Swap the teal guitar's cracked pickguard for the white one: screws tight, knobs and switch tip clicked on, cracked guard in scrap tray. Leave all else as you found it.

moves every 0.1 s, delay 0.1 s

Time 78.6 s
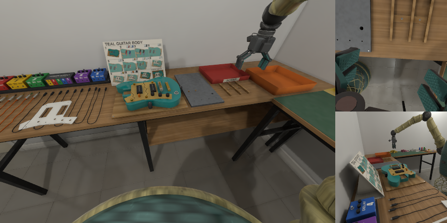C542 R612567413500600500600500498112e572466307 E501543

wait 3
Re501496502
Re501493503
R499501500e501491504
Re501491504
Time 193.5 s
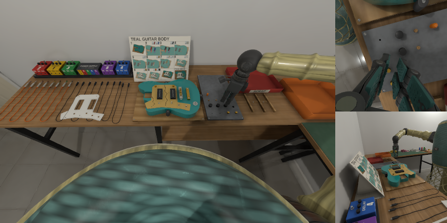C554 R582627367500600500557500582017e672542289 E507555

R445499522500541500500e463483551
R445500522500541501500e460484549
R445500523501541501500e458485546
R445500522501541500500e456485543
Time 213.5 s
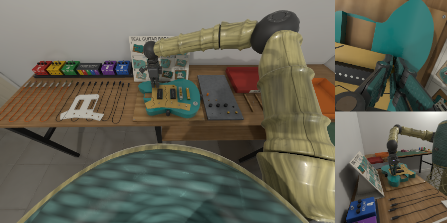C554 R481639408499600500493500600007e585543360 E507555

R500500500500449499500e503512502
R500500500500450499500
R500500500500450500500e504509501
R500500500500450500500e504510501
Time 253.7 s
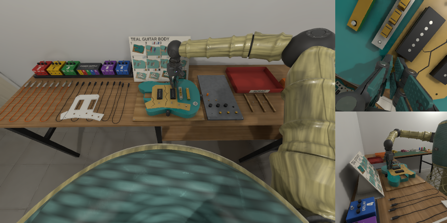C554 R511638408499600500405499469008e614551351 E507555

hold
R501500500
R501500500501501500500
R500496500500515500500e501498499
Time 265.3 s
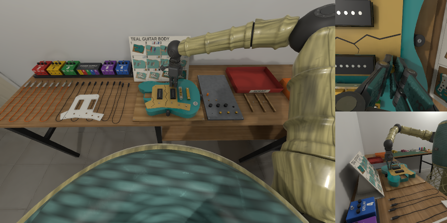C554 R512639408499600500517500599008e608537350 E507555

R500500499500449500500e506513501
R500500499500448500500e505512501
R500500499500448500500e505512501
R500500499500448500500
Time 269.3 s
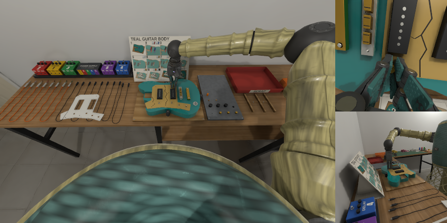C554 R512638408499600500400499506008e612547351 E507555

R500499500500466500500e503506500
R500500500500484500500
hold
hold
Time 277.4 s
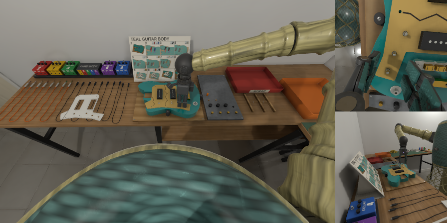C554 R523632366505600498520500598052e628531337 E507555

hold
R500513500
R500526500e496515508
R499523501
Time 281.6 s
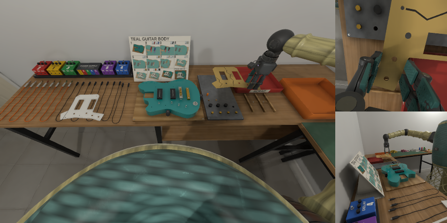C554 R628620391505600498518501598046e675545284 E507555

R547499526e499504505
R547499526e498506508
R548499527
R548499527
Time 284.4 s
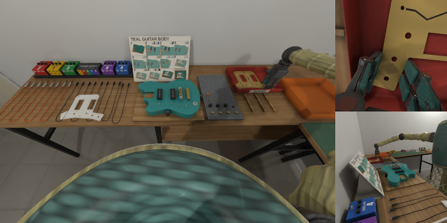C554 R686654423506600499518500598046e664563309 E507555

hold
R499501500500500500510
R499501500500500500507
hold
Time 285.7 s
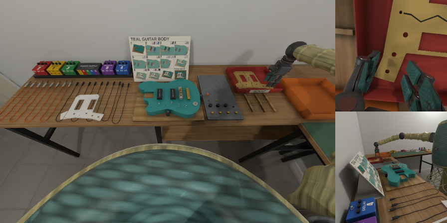C554 R686645423505600499518500598053e665559308 E507555

R480457495499501500500e502479491
R467467493499502500500e503482489
R455479491500502500500e505486488
R449490489500502501500e505491488
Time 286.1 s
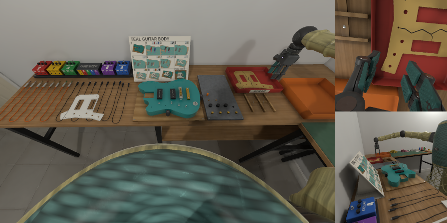C554 R678627421505600499519500598053e667551303 E507555

R446496488500502501500e503492492
R444500488499502501500e501494495
R443500488499502501500e500495498
R444500488500502501500e499495500
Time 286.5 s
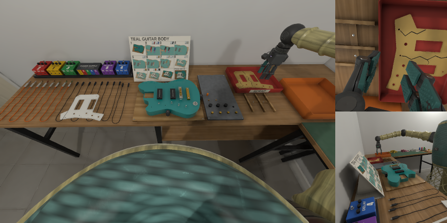C554 R655624416505600499522500597053e668547299 E507555

R444500488500502501500e497493502
R444500488500502501500e495494506
R444500488500502501500e494495508
R444501488500503502500e493494509
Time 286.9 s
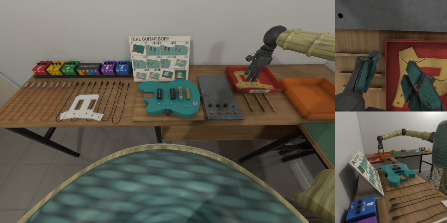C554 R631624411505600499525500597053e667544300 E507555

R444500488e491494512
R443500489499502501500e490493513
R444500489499502501500e488494516
R444500488500502501500e487494516
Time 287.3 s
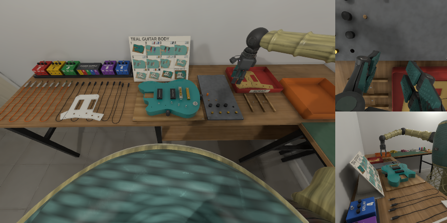C554 R606624406504600499529500596053e663541305 E507555

R445501488500502501500e486494517
R445500488500502501500e483492519
R444500488500502501500e481492521
R444500488500502501500e480492521
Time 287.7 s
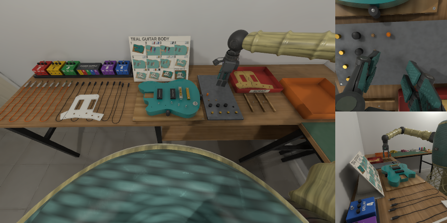C554 R582624400503600499532500595053e656537313 E507555

R445500488500503501500e478492522
R446500488e476493523
R445500488500502501500e475493523
R445500489500502502500e471493524
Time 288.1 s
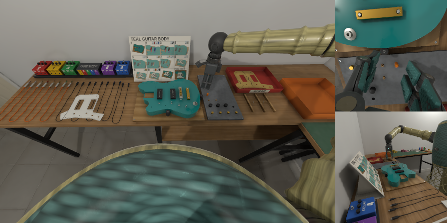C554 R558625395502600499535500594053e646534323 E507555

R445500488500502501500e470493524
R446500488500502501500e468494524
R445500488500502501500e466494523
R445500488500502501500e463494523
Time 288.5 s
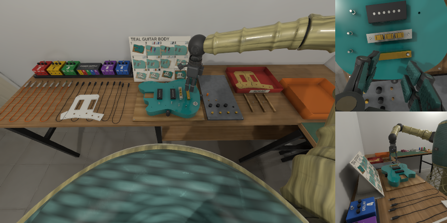C554 R533625389501600499538500592053e632531334 E507555

R445500488500502501500e462494522
R446499488500502501500e461495521
R446500488500502501500e459497520
R445500488501502501500e457497519
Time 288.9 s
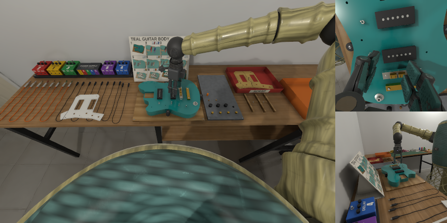C554 R509625384501600499541500591053e615528344 E507555

R449500489501502501500e459497516
R469499493e476498509
R491500497
R501500500
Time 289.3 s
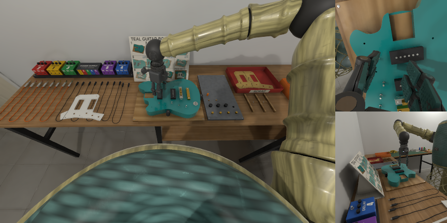C554 R489625380500600500544500590053e599526350 E507555

hold
hold
hold
B500500505
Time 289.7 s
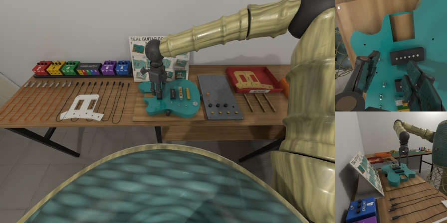C554 R489625380500600500544500590053e599526350 E507555

B500500518
B500500535
R497500500 B500500550
B500500559
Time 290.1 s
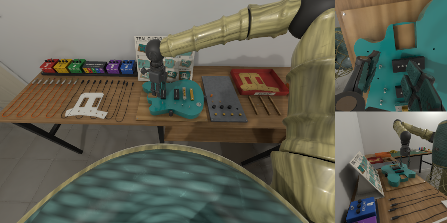C554 R489625380499600500544500590053e598527351 E507555

B500500559
R500500500 B500500553
B500500540
B500500523
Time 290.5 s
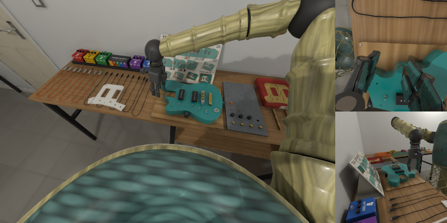C554 R489625380500600500543500590053e598526350 E507555

hold
R503499499
hold
hold
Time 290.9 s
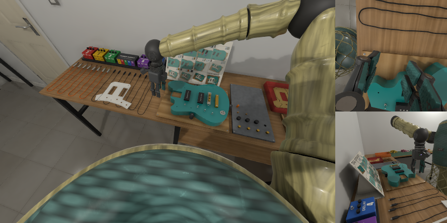C554 R489625380500600500544500590053e598526350 E507555

hold
R477500501
R454500502499500499500e456501514
R441500502499500498500e445505516
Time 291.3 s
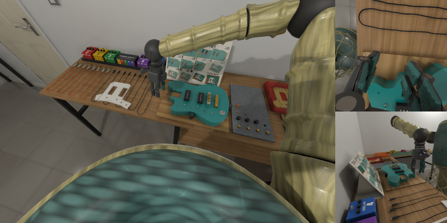C554 R485625380499600500544500590053e594526352 E507555

R439500502499500498500e443506514
R441500502e441506511
R441500502500500499500e442507508
R441502502500500499500e442510506
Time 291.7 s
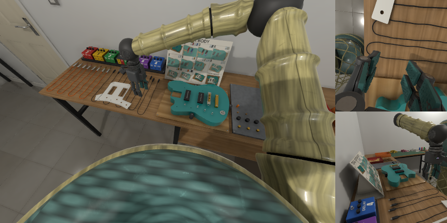C554 R460625381502600498544501590053e569528358 E507555

R443505503500500499500e444511503
R452513502e450515502
R461522501500500500500e459519502
R475528501e472521503
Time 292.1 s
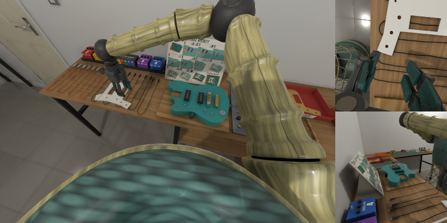C554 R435627382505600497544501590053e545534359 E507555

R486531501e483519503
R494531500e490517503
R499527500e494515503
R500517500e497509502
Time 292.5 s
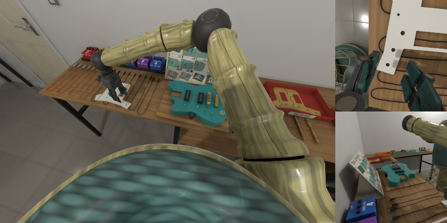C554 R427641382505600497544501590053e535543360 E507555

R501506500500500500500e500504501
R501501500
hold
hold
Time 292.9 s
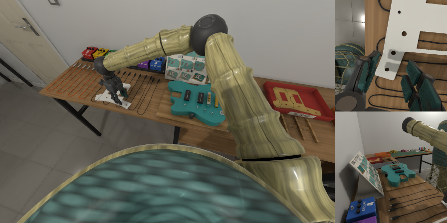C554 R427645382505600497544501590053e535545361 E507555

R500513499501501502505
R500525497502501504500
R500523498
R500513500e500509502
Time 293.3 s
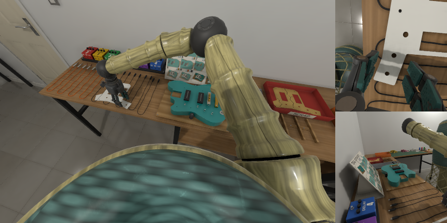C554 R427651382502600498544501590058e535547362 E507555

R498506501e499507501
R497502501e498503500
R498500501e498501500
hold
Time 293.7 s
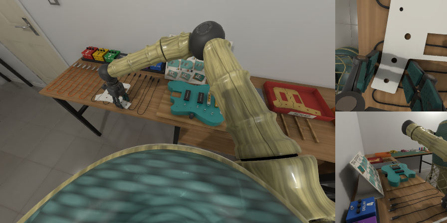C554 R427654382501600498544501590058e535550362 E507555

hold
R500499500501500500490
R500499500501500500490
R500500500500500500476
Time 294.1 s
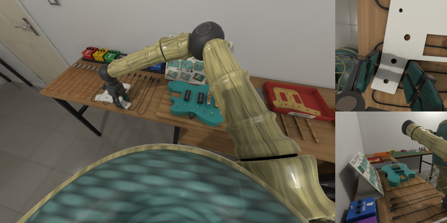C554 R427655382501600499544500590058e535550362 E507555

R500500500
hold
hold
hold
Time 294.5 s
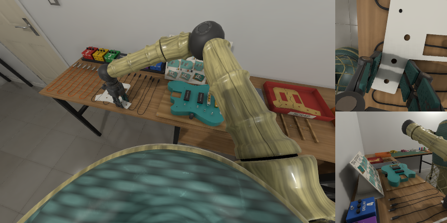C554 R427655382501600499545500590047e535550362 E507555

hold
R501497499499500499500
R503493499499500497500
R508493498
R513495496500500498500
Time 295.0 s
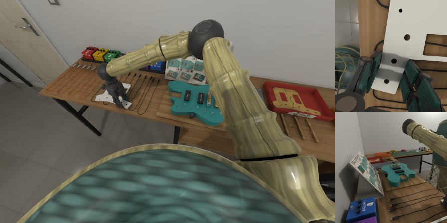C554 R428653382504600498544500590047e534549361 E507555

R517497496e515495501
R517497496e517497502
R517495496500500501500
R517492496
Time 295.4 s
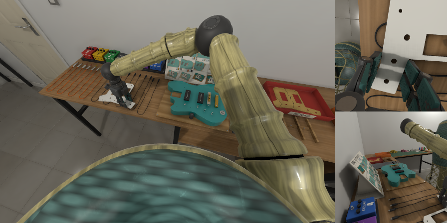C554 R435651380505600498545500590047e539546362 E507555

R516490495501500503500
R514488496501500504500
R509491498
hold
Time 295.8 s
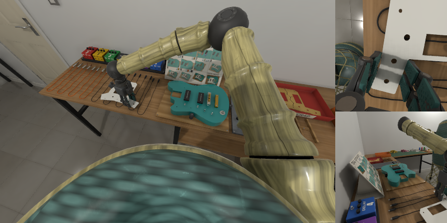C554 R441647378501600499545501590047e549541362 E507555

hold
hold
R500481500e504492498
R501463500e508481495
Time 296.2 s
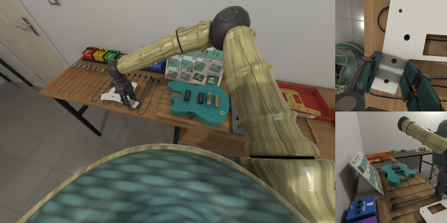C554 R442646378501600498544501590047e550541362 E507555

R504455499e511477494
R509458497e515477493
R520463496e524476492
R531469494e534479492
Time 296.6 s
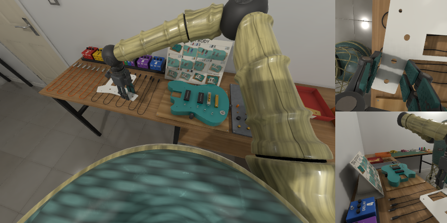C554 R445627377501600499544501590047e555531359 E507555

R541479491e543484492
R548491490500501500500e547489492
R551498491e549491490
R552500490500500500500e550493488
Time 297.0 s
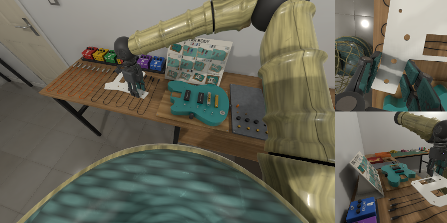C554 R463620374501600499545500589047e572524355 E507555

R553500489e550497487
R553500490e550497485
R552501490500500500500e549497482
R552500490e549498480
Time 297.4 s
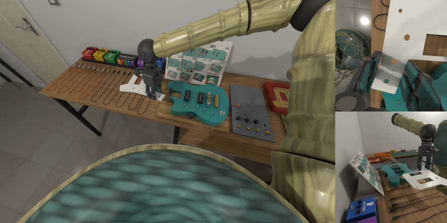C554 R487620369500600499545500589047e595522350 E507555

R552500490e548500478
R552500490500501500500e547502476
R551500490e547502473
R551499490e547502471
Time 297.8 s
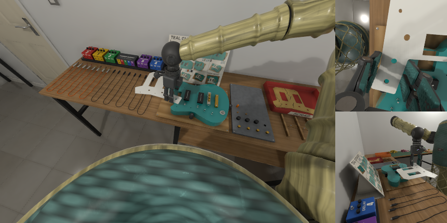C554 R510620365500600500545501589047e617521340 E507555

R552500490e546505469
R552500491e546506466
R552500491e545508463
R550500490500500500500e542509462
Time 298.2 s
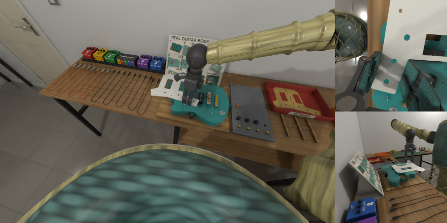C554 R533620361500600499545501589047e638524326 E507555

R548504490e540512462
R544509492e535514466
R536516494e527516474
R527523495e519517483
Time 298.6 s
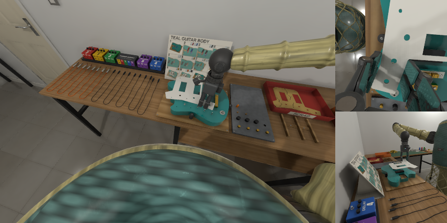C554 R553623357499600499545501589047e656529309 E507555

R516527497e511515493
R507526499e504512501
R502517500501500500500
R500505500
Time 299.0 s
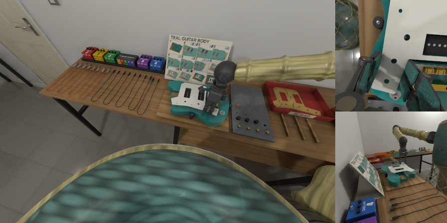C554 R559634355500600499546501589047e661536305 E507555

hold
hold
R499500500
hold
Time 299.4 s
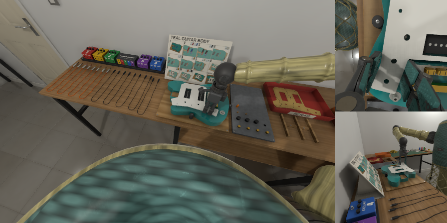C554 R560635355499600500545500589047e661536305 E507555

R499500500
R498501500
R498502499501501500500
R500502499
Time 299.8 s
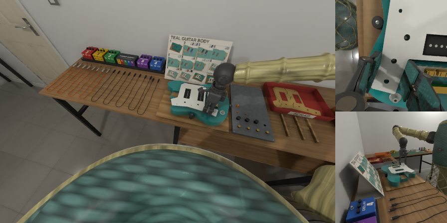C554 R559635355500600500546500589047e661536306 E507555

R500502499
R500501499500500500500
hold
hold
